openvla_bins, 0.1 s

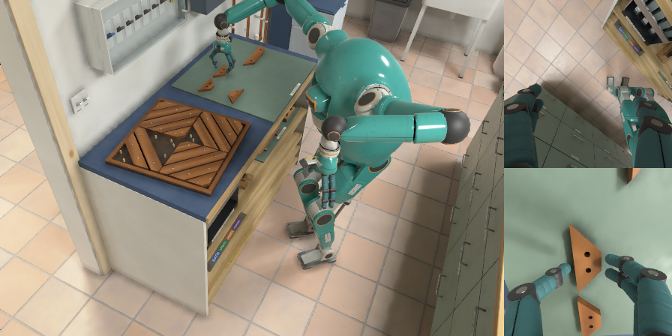R -143 -488 2094, -4 70 71, 90 33 -27, 49, tips 0 -34 145, 12 32 146, -12 32 146. L 209 55 1342, -7 69 72, -25 -71 66, 126, tips 0 75 145, 12 -74 147, -12 -74 147. Base. Camera 1209, 6 -70 -71

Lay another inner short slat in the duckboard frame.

128 129 129 128 128 128 99 128 128 128 128 128 128 128 128 128 128 128 128 128 128 128 255 128 128 128 128 128 128 128 128 128 128 128 128
